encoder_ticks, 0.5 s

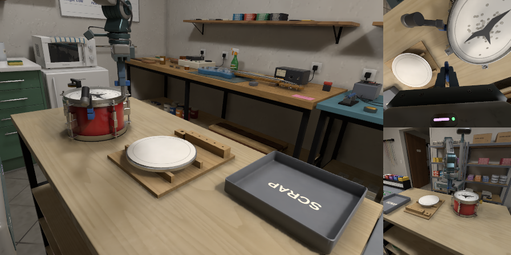R joints -28 29 2 93 -2 58 48, 527 264 214, 1 -1 -100, 30 95 0, 8. Torso joints 572. Base. Camera 198 -491 381, 60 70 -37, 77 -63 6
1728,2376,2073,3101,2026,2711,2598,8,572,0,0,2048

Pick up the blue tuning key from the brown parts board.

1723,2345,2100,3124,2019,2722,2536,0,572,0,0,2048
